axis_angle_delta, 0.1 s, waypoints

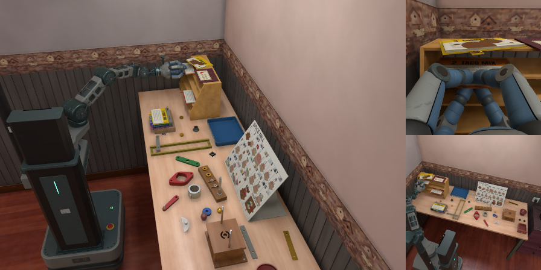R 537 -722 208, 7 -100 0, -71 -5 -70, 7, tips 0 -13 156, 13 0 156, 0 13 156, -13 0 157. Base. Camera -1438 -520 1184, 78 -13 -61, -16 -99 1

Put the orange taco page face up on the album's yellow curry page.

position: -0.3 1.5 0.1; rotation: 0.69 0.17 -0.70 0.4; gripper: 0.0; thumb: 0.0 2.0 -1.3; index: -3.2 0.0 -2.3; middle: 0.0 -3.0 -2.2; ring: 3.3 0.0 -2.4
base: 0.0 0.0 0.1
